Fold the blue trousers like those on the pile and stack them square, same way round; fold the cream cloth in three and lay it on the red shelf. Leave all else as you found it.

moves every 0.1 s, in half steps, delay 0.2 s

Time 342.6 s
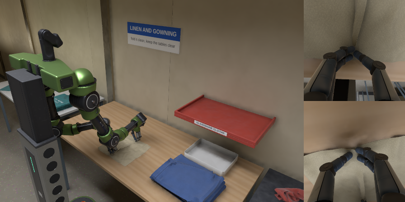C526 R469775639503600500568498427004t500489646i512509647m488511647e432716554 L428773594500600500573500432000t500505646i512494648m488492647e329725594

Rt500506499i500493499m500493499 Lm500506500
Rt500506499m500493499 Lt500494497i500506497m500503498
Rt500506500 Lt500486493i500513494m500509495
Rt500506497i500494497m500494497 Lt500477486i500520489m500516490
Rt500517491i500485493m500485493 Lt500472481i500525486m500521488
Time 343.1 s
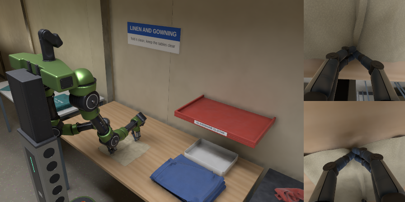C526 R469775639503600500568498427000t500494646i512503648m488506648e432716554 L428773594500600500573500432000t500504646i512497648m488495647e329725594

Rt500526483i500478488m500477488 Li500524486
Rt500528481i500477486m500475486
Rt500526482 Lt500478485i500519488
Rt500523485i500480488m500481489
hold
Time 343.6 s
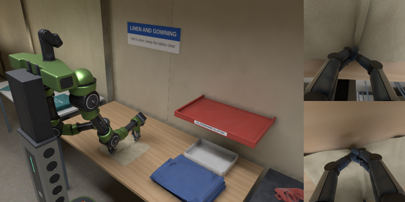C526 R469775639503600500568498427000t500501643i512498645m488500645e432716554 L428773594500600500573500432000t500498643i512502646m488498645e329725594

Rt500521486
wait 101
Rt500517489i500486492m500486492 Lt500482488i500515491m500515492
Rt500498498i500504498m500503498 Lt500501497i500497498m500498498
Rt500481502i500525501m500522501 Lt500520501i500476501m500485500
Rt500470503i500529502m500528502 Lt500526502i500470501m500478501
Ri500526503
Rt500483502i500515501m500514501 Lt500518502m500484502
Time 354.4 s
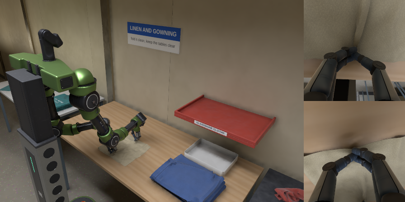C526 R469775639503600500568498427012t500486644i512515646m488516646e432716554 L428773594500600500573500432009t500512644i512486646m488487645e329725594

Rt500491500
Rt500494500 Lm500495500
hold
Rt500497500
hold
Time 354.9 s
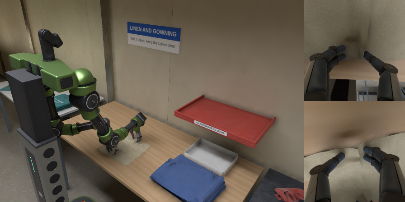C526 R469775639503600500568498427045t500467645i512530647m488530647e432716554 L428773594500600500573500432041t500530646i512471646m488471646e329725594

hold
Rt500500501
Rt500501501
hold
Rt500501500
Rt500502500
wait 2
R499490498500498500500 L496490501
R497480500502496499500 L493482504
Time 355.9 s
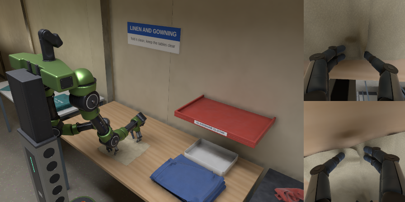C526 R469775639503600500568498427044t500468646i512530647m488530647e432716554 L428773594500600500573500432042t500530646i512471646m488471646e329725594

R496468501503492500500 L488470508501498502500
R493458501503488500500 L485462510
R490456504503482500500 L479462513501496502500
R486458505503476500500 L475464514
R481466509502470499500 L474470515502496499500
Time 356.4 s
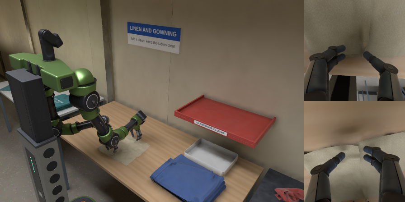C526 R468769639503600502573499431043t500469646i512530647m488530647e432716554 L426768595500600500574500433042t500530646i512471646m488471646e328725594

R477470510500466497500 L472476514502496499500
R474476513500464497500 L472480514502496499500
R469478514500462497500 L471484512502496499500
R465480518500462497500 L469484514502496499500
R461482519500464497500 L467488513503496500500
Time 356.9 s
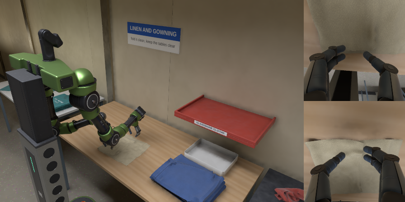C526 R464763642504600504587499451043t500469646i512530647m488530647e432715557 L420762599501600501576500435042t500530646i512471646m488471646e324725593

R461488519500466497500 L467490513
R462490517502468499500 L471492512502498499500
R466494516502474499500 L474496510502498499500
R474496513502480499500 L480496507502498499500
R483498507 L487498503
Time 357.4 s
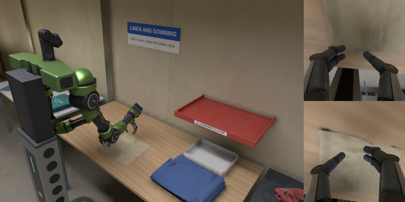C526 R456761646505600505596497473043t500469646i512530647m488530647e431713562 L414761602501600502577500437042t500530646i512471646m488471646e318724592

hold
R497498500500498500500
hold
hold
B500499500
B500492500
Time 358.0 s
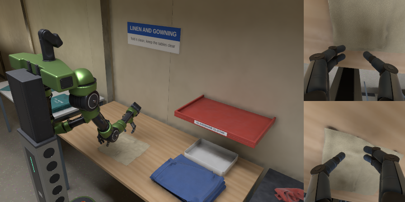C526 R454761647505600505598497478043t500469646i512530647m488530647e431712563 L413761602502600502578500437042t500530646i512471646m488471646e316724591

B500479501
B500465502
B501453503
B501444503
B501439503
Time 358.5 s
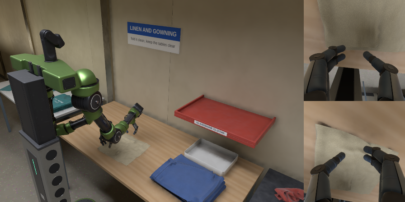C526 R463761639505600505598496479043t500469646i512530647m488530647e441713554 L422760594502600502578500437042t500530646i512471646m488471646e326724582

B500440503
B500445503
B500454502
B501466501
B501480501
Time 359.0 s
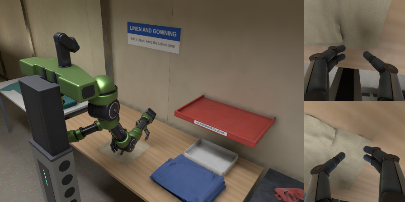C526 R486761620504600506598497480043t500469646i512530647m488530647e463712535 L445761574501600503579501438042t500530646i512471646m488471646e348724562

hold
hold
hold
hold
hold
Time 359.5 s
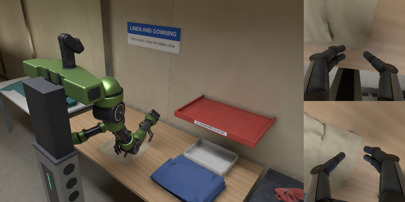C526 R488761618505600505598496480043t500469646i512530647m488530647e467712533 L448761572502600502579500438042t500530646i512471646m488471646e352724559

hold
hold
hold
hold
R497500500 L499500498
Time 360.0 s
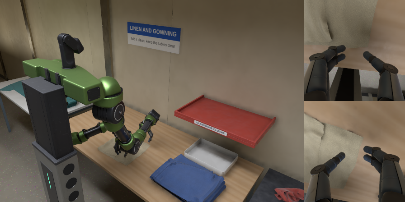C526 R489761617504600506598497480043t500469646i512530647m488530647e467712533 L448761572501600502579500438042t500530646i512471646m488471646e352724559

R500504500 L503504497
R503508503 L505508496
R502510506498500501500 L505512496
R502510506 L505514496
R500512506 L505514496500498500500
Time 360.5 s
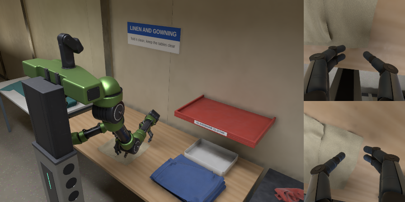C526 R489762618504600505598497480043t500469646i512530647m488530647e468712533 L449762571502600502579500438042t500530646i512471646m488471646e353724559

R500512506 L505512496
R501512504 L505512496
R502512506497500500500 L505512496
R501512504 L506512498
R500512506 L506512498
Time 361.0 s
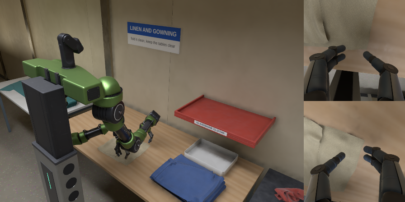C526 R490765619504600504598497480043t500469646i512530647m488530647e468711535 L450765571501600502579500439042t500530646i512471646m488471646e353724559

R501510504 L506512498498498501500
R501510504 L505512496
R501512504498500501500 L502512496
R500514503 L502514496
R500512503 L502514499
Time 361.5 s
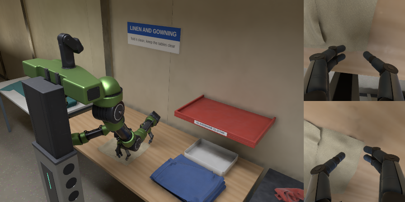C526 R490767621504600503598497480043t500469646i512530647m488530647e469710537 L451767571501600502580501440042t500530646i512471646m488471646e354724560

R500512503498500501500 L502514499499498498500
R501512502 L502512499
R501512502 L500514497
R501514502 L500514497
R501514502499498498500 L500514497
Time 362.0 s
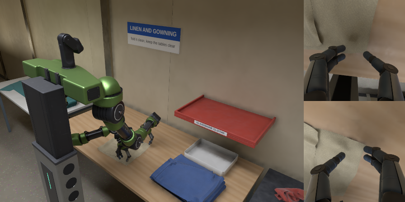C526 R490770621503600502598498480043t500469646i512530647m488530647e470708538 L452770571501600501580500441042t500530646i512471646m488471646e354724560

R500514500497498500500 L500514497500498500500
R498512501 L500514497
R498512501 L500514497
R500510500 L500510497
hold
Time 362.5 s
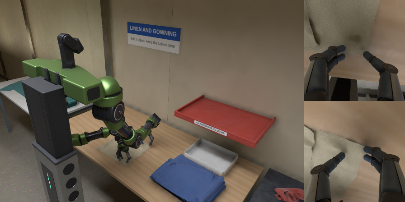C526 R490773622503600500598497481043t500469646i512530647m488530647e470707540 L452773570501600501581500441042t500530646i512471646m488471646e354724560

hold
R499498498
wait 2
L500500500
R499502498 L500502500
R499504498 L500504500
R499506498 L499506498
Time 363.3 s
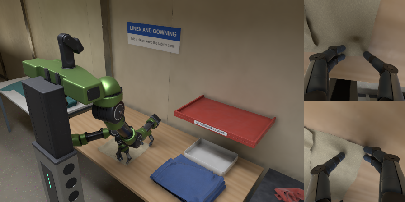C526 R490774622503600500598497481043t500469646i512530647m488530647e470707540 L452774570501600501581500441042t500530646i512471646m488471646e354724560

R499506498 L499506498
R499506498 L499506498
R499506498500498500500 L499506498
R500506497 L499506498
L499506498
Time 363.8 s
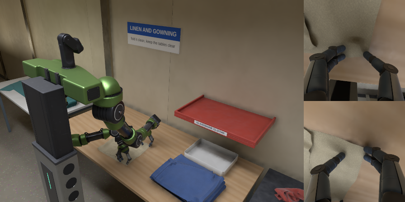C526 R490776622503600501598498481043t500469646i512530647m488530647e471707541 L452776570501600501581500441042t500530646i512471646m488471646e354724560

Rt500499500
L499506498
hold
hold
L499504498t500501500m500500501
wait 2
Rt500505500i500495500m500494500 Lt500496500i500504500m500504500
R497504497 L497504500
R496504498i500495500m500494500 Lt500495500i500505500m500504500
Rt500505500i500495500m500494500 L496504501t500495500i500504500m500504500
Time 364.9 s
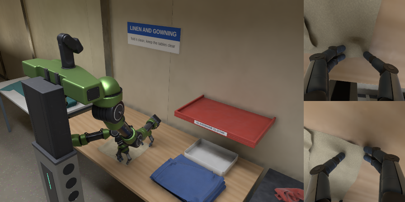C526 R490776622502600501598498482040t500470645i512528647m488527647e471706541 L452776570501600501581500441039t500529645i512473646m488472646e354724560

R496506498t500505500i500495500m500494500 L496504501i500504500m500504500
R495506497i500495500m500494500 L494504502t500496500i500505500m500504500
Rt500504500i500495500m500494500 Lt500496500m500504500
R495506497t500504501i500495500m500494500 L493504501t500496500i500505500
Rt500504501i500495500m500494500 Lt500496500i500505500m500503500
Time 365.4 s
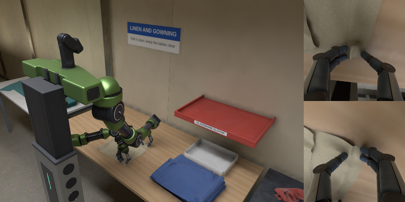C526 R490776623502600501598498482026t500476645i512520647m488519647e470707541 L452776571501600501581500441027t500523645i512479646m488477646e353724560

R495506497t500504500i500495500m500494499 L493506501t500496500m500503500
Rt500505500i500495500m500494500 Lt500496500i500505500m500503501
R497506497t500505500i500495500m500494500 L494504502t500496500i500505500m500503501
R497506497t500505500i500495500m500494500 Lt500496500m500503500
R496506498t500505500i500495500m500493499 L494504502t500496500i500505500m500504500
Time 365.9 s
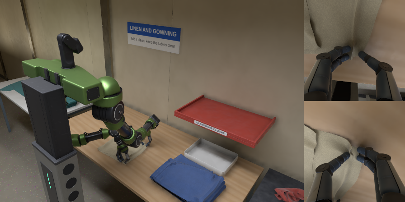C526 R489776623502600501598498482013t500482645i512513647m488511647e470707541 L451776571502600501581499441017t500517645i512484646m488482646e352724559

R495506497t500505500i500495500m500493499 Lt500496501i500505500m500504501
Rt500502500i500494500 L494504502t500496501i500505500
R497506497t500499500i500494500m500494500 Lt500496500i500505500m500504500
R497506497i500494499m500499499 L494506500t500494500i500506500m500505500
Rt500502500i500498499m500498499 Lt500499500i500506500m500505500
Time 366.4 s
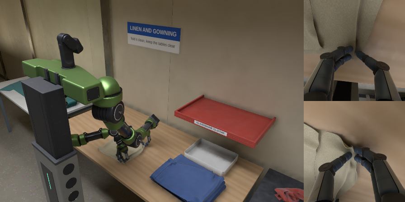C526 R488776623503600501598498482003t500486646i512507647m488505647e470707541 L450776572502600501581499441006t500512646i512490647m488487647e352724559

Rt500514495i500491495m500490495 Li500507499m500505500
Rt500523489i500483491m500482491 L497506500t500500499i500503499m500506500
Rt500528484i500479488m500477487 L497504500m500506500
R500504497 Lm500507499
R500504497 Lt500492497i500507497m500505497
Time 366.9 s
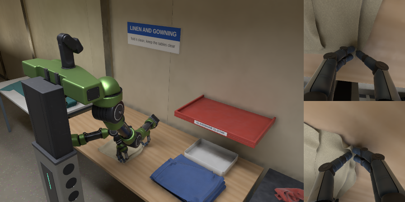C526 R487776623503600500598498482000t500487645i512503646m488503646e469707541 L450776572502600501581499441003t500513646i512493648m488492647e352724559

L500504497t500482491i500515493m500512493
Lt500473485i500522489m500519489
R500506497 L500504497t500475485i500522488m500519489
Li500520489
hold
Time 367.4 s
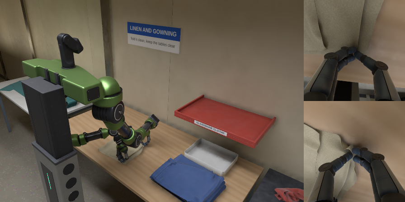C526 R488776623503600500598498482000t500488644i512503646m488502646e469707541 L450776572501600501581500441000t500507643i512497646m488497645e352724559

hold
R500504497
R500498497e500492500 L499496498e500492500
R500486497e500480500 L499484498e500480500
R500470497e501464502 L499468498m500517491e500466500
R499452498t500525486m500480489e501454502 L500450497e500454500
R499436498e500448500 L499438496e500448500
R499432498e500446500 L499432496e501446502
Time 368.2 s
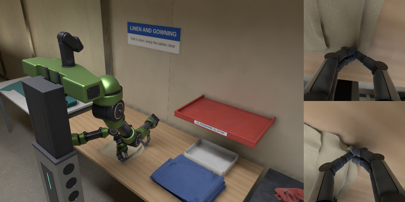C526 R488773623503600500598498482000t500489644i512503646m488501645e469703541 L450773572501600501581500441000t500507643i512497646m488497645e352720559

R499436498e501444502 L499436498e501446502
R500442497e501444502 L499442498e501446502
R500444497e501444502 L500446500e501446502
R499444498e501444502 L499446498e500446500
R499446498e501444504 L499448498e500446500
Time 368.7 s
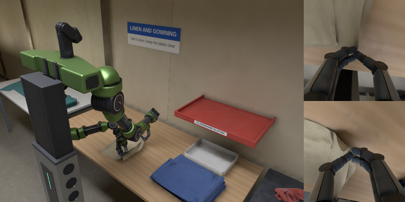C526 R488760623503600500598497482000t500489644i512503646m488501646e469692540 L450760572501600501581500441000t500507643i512497646m488497645e352708559

R499448498e501444504 L499448498e500446500
R499448498e503444503 L500448497e501446502
R499444498e503444503 L500444497e501446502
R499442498e503444503 L500444497e501446502
R499444498e503444503 L499446498e500446500
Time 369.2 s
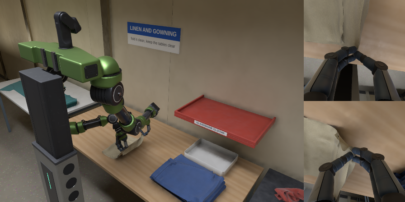C526 R488749623503600500598497482000t500489644i512503646m488501646e469680540 L450749572501600501581500441000t500507643i512497646m488497645e352697559

R500446497e503444503 L499446498e500446500
R500448497e503444503 L499448498e500446500
R500454497e503442503 L499454498e500446500
R499466498e502450506 L499466498e500454500
R499480498
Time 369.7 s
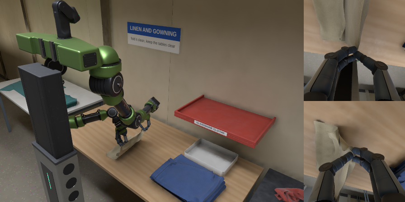C526 R488738623503600500598497482000t500489644i512503646m488501646e469669540 L450738572501600501581500441000t500507643i512497646m488497645e352686559

hold
hold
hold
hold
hold
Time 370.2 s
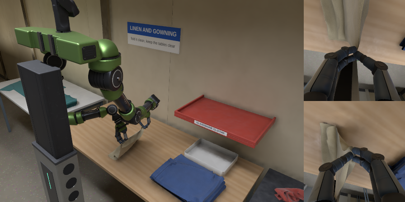C526 R488735623503600500598497482000t500489644i512503646m488501646e469665541 L450735572501600501581500441000t500507643i512497646m488497645e352682559

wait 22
L499498498
R503494497502502499500 L497494503503500497500
R507490496506506498500 L495492507506502495500
R513486494510508494500 L492486512510502494500
R518482493513512491500 L489482518513504491500
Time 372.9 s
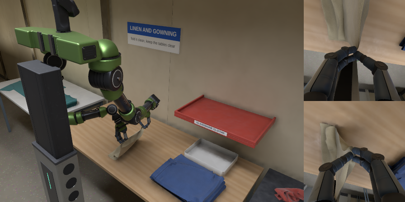C526 R488734623503600501598497481000t500489644i512503646m488501646e469666540 L450734573502600502581500441000t500507643i512497646m488497645e351682559

R521476490518514490500 L488476523517506489500
R525472489519516489500 L488474529518508487500
R525468489519516489500 L488470532520508486500
R525468489521516487500 L488468532520508486500
R525466489521516487500 L489464533520508486500
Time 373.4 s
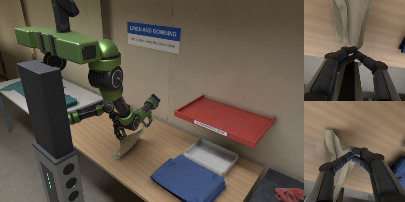C526 R493729621511599512595493470000t500489644i512503646m488501646e467671531 L448729578510599513578500438000t500507643i512497646m488497645e346681557

R524464488521516487500 L489464533520508486500
R521460487521516487500 L489462533520508486500
R520460486522516489500 L489462533520508486500
R520458486522516489500 L492458533521508487500
R518456484522516489500 L493456535521506487500
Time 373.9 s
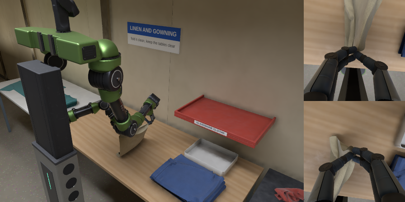C526 R498722620521594525591491458000t500489644i512503646m488501646e463676522 L446722586522594525574501433000t500507643i512498645m488497645e340680553

R518450484523516491500 L494452536521506487500
R517448483523516491500 L494446539521506487500
R517444483523514493500 L496444538522508489500
R517440483522514492500 L496442538522508489500
R515440484525514492500 L497440539522508489500
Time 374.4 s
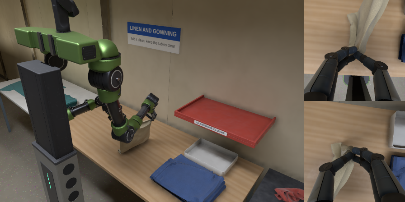C526 R502712617531588537585493447000t500489644i512503646m488501646e460679513 L445712594531587537571504430000t500506643i512498645m488497645e338679550

R515440484523516491500 L498438541519508489500
R515440484525516492500 L500440540519506489500
R513440484523514491500 L500440540522506489500
R513440484525514492500 L502440540522506489500
R511440482523514493500 L504440541521506490500
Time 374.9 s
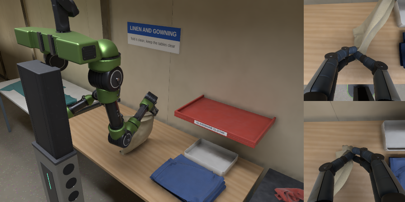C526 R506699614540579548578498438000t500489644i512503646m488501646e456681505 L445699603540578547568509427000t500506643i512498645m488497645e339679548

R511440482525514495500 L505440543521506490500
R510442481524514498500 L506442544520506493500
R509442482524512498500 L508440546520506493500
R507442481524512498500 L509442548520506493500
R504440480524512498500 L512442548520506493500
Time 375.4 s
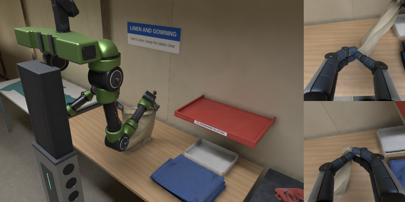C526 R508687611547568556572507431000t500490644i512503646m488501646e453682499 L447687613547568556565516426000t500506643i512498645m488497645e344680548

R503442482526514499500 L512442548520506493500
R500442482526514499500 L513442546522506492500
R499444483526514499500 L515442545520506493500
R499444483526512499500 L516444547520506493500
R497444484525510502500 L519444547520506496500
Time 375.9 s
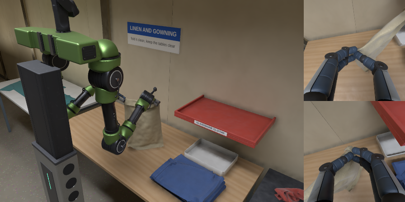C526 R509675608553558562565519427000t500490643i512503646m488501646e450683494 L450675623553557563563523426000t500506643i512498645m488497645e352682552

R495446485525510502500 L522446547519506497500
R494446487524510503500 L525444547519504497500
R493446485524510503500 L525446547519504497500
R491448484524510503500 L526446546519504497500
R490450485524510503500 L526452543517504496500
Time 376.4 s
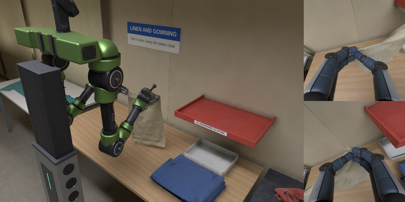C526 R509663605557547567559533427000t500490643i512503646m488501646e447683490 L455663634557546567560532427000t500506643i512498645m488497645e362683561

R491456487523508502500 L525456539516504497500
R491464489518508503500 L519464531513504497500
R492472491514506501500 L515472524512502498500
R495482494 L509482513
hold
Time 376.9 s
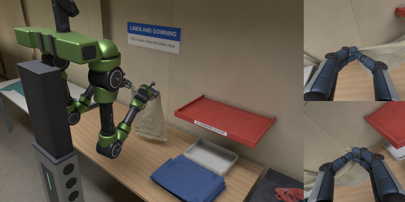C526 R507654603560539570554545429000t500490643i512503646m488501646e445683486 L460655642560538570559538429000t500506643i512499645m488497645e370683568

hold
hold
hold
hold
L497500497500502500500
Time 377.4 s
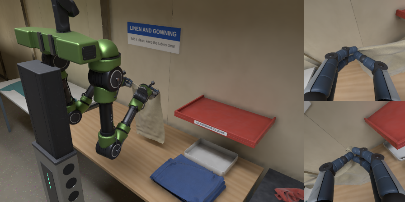C526 R507653603561538570553546429000t500490643i512503646m488501646e445683486 L461653643560537571559539429000t500506643i512499645m488497645e371682569

hold
hold
L497498497
hold
hold
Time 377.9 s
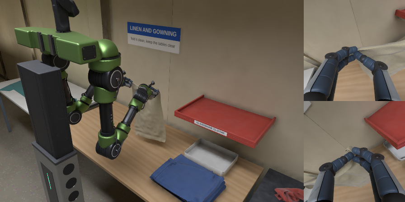C526 R507653603561538570553546429000t500490643i512503646m488501646e445683486 L460653643561537570558539429000t500506643i512499645m488497645e371682569

hold
hold
hold
hold
hold
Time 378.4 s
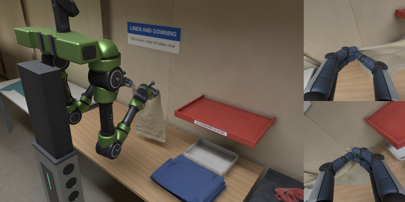C526 R507653603561538570553546429000t500490643i512503646m488501646e445683486 L460653642561537570558539429000t500506643i512499645m488497645e371682569

hold
hold
hold
hold
hold
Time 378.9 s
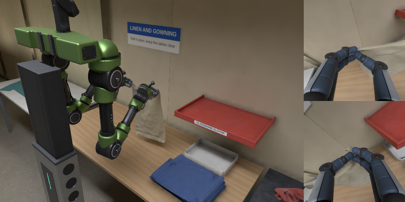C526 R507653603561538570553546429000t500490643i512503646m488501646e445683486 L460653642561537570558539429000t500506643i512499645m488497645e371682569

hold
hold
hold
hold
hold
hold
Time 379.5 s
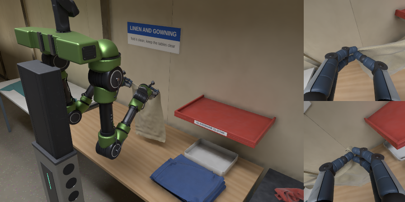C526 R507653603561538570553546429000t500490643i512503646m488501646e445683486 L460653642561537570558539429000t500506643i512499645m488497645e371682569

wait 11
R497506497 L497502497
R497514497 L497508497497498500500
R496526495498500501500 L496514495
R495534494 L495518494496498498500
R492542491497500503500 L492524491496498498500
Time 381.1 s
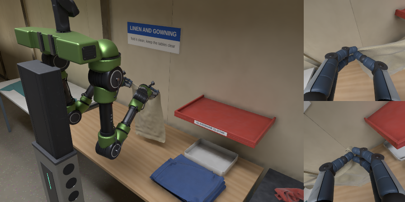C526 R507655603561538570553546429000t500490643i512503646m488501646e444683485 L460654642560538570559539429000t500506643i512499645m488497645e370682569

R490546488 L490526488493498498500
R486548486496498501500 L487532485492498499500
R483548483496498501500 L483532483490496498500
R481544477494498502500 L479534478490496498500
R477540473493500504500 L475532471489496499500
